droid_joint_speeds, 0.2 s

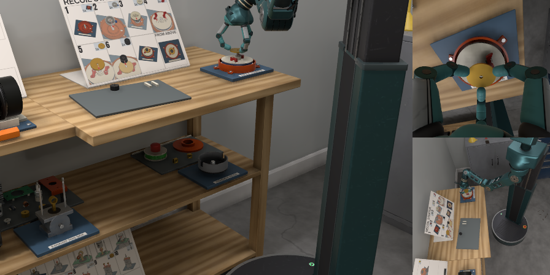R joints 87 36 74 39 -97 113, 179 -501 78, 0 0 -100, -98 18 0, 47, tips 0 -32 138, 27 16 139, -28 16 139. Torso joints 722. Base. Camera 351 1373 555, -3 -92 -40, -100 3 2

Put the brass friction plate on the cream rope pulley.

[0.00, -0.01, -0.02, 0.00, 0.02, -0.01, 0.78, 0.000, 0.000, 0.000, 0.000, 0.000, 0.000, 0.000, 0.000, 0.000, 0.000, 0.000, 0.000, 0.00]
